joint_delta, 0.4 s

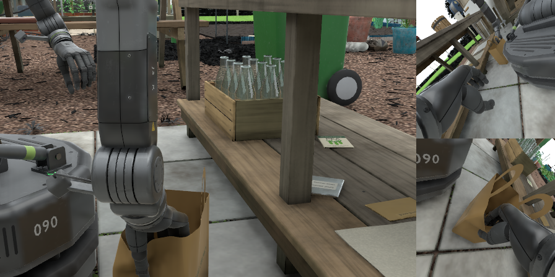R joints -12 47 -46 49 38 49 3, 28 -452 162, 0 0 -100, 93 37 0, 6, tips 20 37 124, 21 59 125, 4 59 126, -13 59 122, -28 58 109. L joints 107 31 -147 84 15 40 29, 428 117 329, -12 -32 -94, 32 89 -34, 44, tips 15 -17 124, 21 -76 125, 4 -76 125, -12 -77 122, -28 -78 109. Torso joints 9. Camera -448 -853 550, 81 51 -28, 53 -85 -1

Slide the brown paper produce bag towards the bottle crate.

R500500500500500500500494t496510497i500492497m501493498r501494498l502495499 L500500500500500500500501t500501500i500500500m500500500r500500500
